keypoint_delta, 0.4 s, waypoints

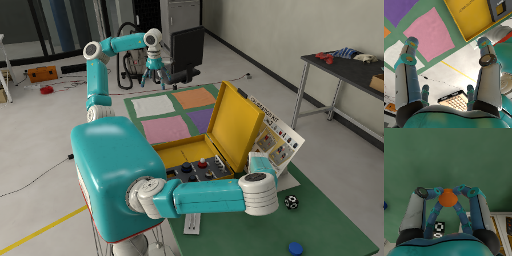R 235 898 797, 1 100 0, 41 0 91, 29, tips 0 -20 123, 21 0 123, 0 22 123, -22 0 123. L -177 595 1288, 0 100 0, 52 0 -86, 126, tips 0 73 123, 73 0 123, 0 -73 123, -73 0 123. Base. Camera 952, 0 56 83, 100 1 0

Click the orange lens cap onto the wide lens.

R463447520507500512495500486t500517491i478500488m500477488r522500489 L500500500500500500500500500 B500500500
